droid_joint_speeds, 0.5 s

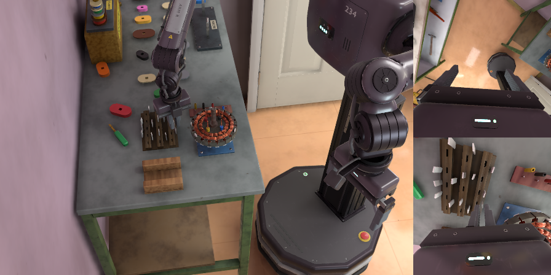R joints 89 44 -126 85 -53 2 49, 490 -289 55, 0 0 -100, -99 11 0, 10. L joints -17 140 18 92 -81 47 111, 460 407 468, 0 0 -100, 0 -100 0, 110. Torso joints 829. Base. Camera 952 705 1269, -33 -56 -76, -85 53 -3

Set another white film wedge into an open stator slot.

[-0.05, -0.02, 0.00, -0.04, 0.05, -0.01, -0.03, 0.91, 0.00, 0.00, 0.00, 0.00, 0.00, 0.00, 0.00, 0.00, 0.000, 0.000, 0.000, 0.000]
